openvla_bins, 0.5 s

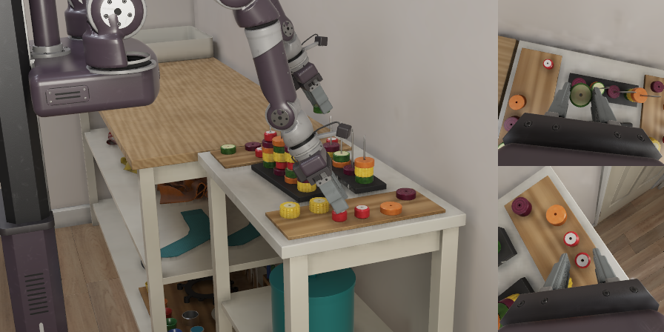R 188 72 1563, 53 81 24, -9 34 -94, 45. L 181 -152 1878, 51 74 43, 32 30 -90, 40. Base. Camera 638, -4 -94 -33

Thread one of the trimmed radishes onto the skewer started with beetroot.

129 144 134 128 128 128 121 144 134 136 128 128 128 103 128 128 128
